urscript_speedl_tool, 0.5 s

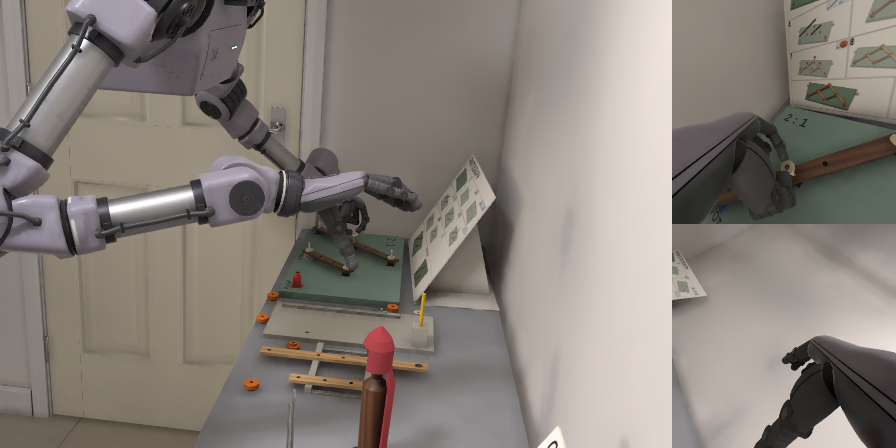R 83 344 1018, 71 71 0, 65 -64 41, 96, tips 15 -12 123, 26 105 124, 5 106 125, -16 106 122, -40 102 103. L 83 635 1853, 11 99 -10, -59 -2 -80, 5, tips 15 -31 108, 22 -59 109, 5 -45 64, -12 -42 58, -28 -39 52. Base. Camera 690, 2 31 95, 100 -6 0

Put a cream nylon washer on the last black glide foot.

speedl(in_tool([0.000, 0.000, 0.000, 0.00, 0.00, 0.00]), a=5) # right
rq_move(0) # right
set_thumb([0.000, 0.000, 0.000]) # right
set_index([0.000, 0.000, 0.000]) # right
set_middle([0.000, 0.000, 0.000]) # right
set_ring([0.000, 0.000, 0.000]) # right
set_little([0.000, 0.000, 0.000]) # right
speedl(in_tool([-0.005, -0.001, 0.035, 0.00, 0.00, 0.00]), a=5) # left
rq_move(255) # left
set_thumb([0.000, 0.000, 0.000]) # left
set_index([0.000, 0.000, 0.000]) # left
set_middle([0.000, 0.000, 0.000]) # left
set_ring([0.000, 0.000, 0.000]) # left
set_little([0.000, 0.000, 0.000]) # left
set_base([0.000, 0.000, 0.000])
